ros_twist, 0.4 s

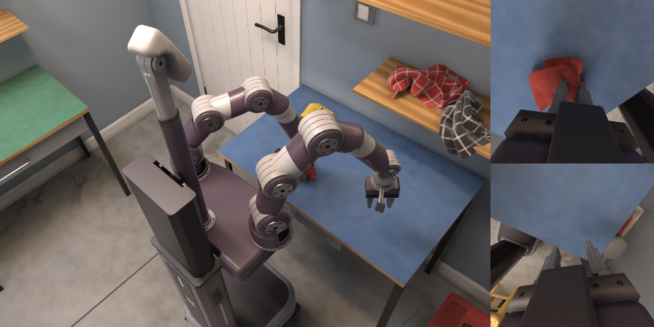R 378 -362 952, 14 1 -99, 63 -78 8, 50. L 413 -24 794, 10 1 -99, -90 -43 -10, 21. Base. Camera -384 -659 2066, 41 51 -76, 70 -71 -9

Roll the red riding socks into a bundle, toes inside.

right_twist: {linear: {x: 0.001, y: -0.001, z: -0.001}, angular: {x: 0.00, y: 0.00, z: 0.00}}
right_gripper: {position: 0.050}
left_twist: {linear: {x: -0.045, y: -0.019, z: 0.006}, angular: {x: -0.01, y: -0.01, z: 0.00}}
left_gripper: {position: 0.031}
cmd_vel: {linear: {x: 0.000, y: 0.000}, angular: {z: 0.000}}
